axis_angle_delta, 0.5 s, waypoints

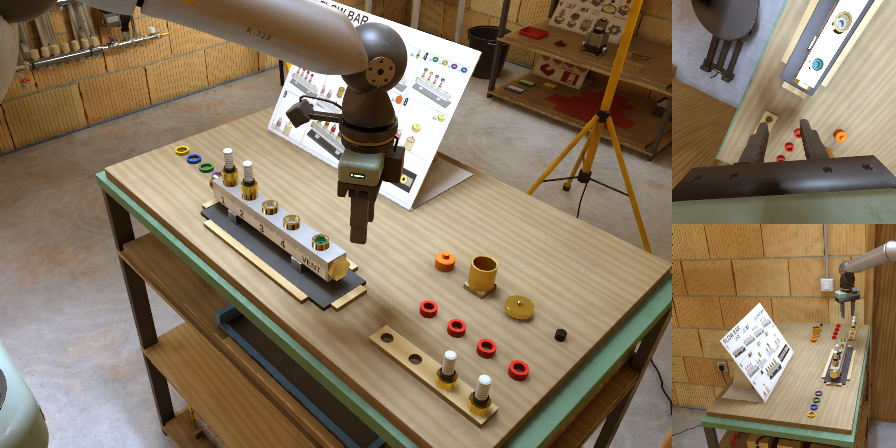R 551 -202 192, -1 0 -100, 82 57 -1, 40. Base. Camera 84 -653 668, 55 59 -59, 74 -67 2

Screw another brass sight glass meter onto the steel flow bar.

position: -0.4 -13.5 -5.2; rotation: 0.00 -0.01 1.00 46.2
base: 0.0 0.0 0.0
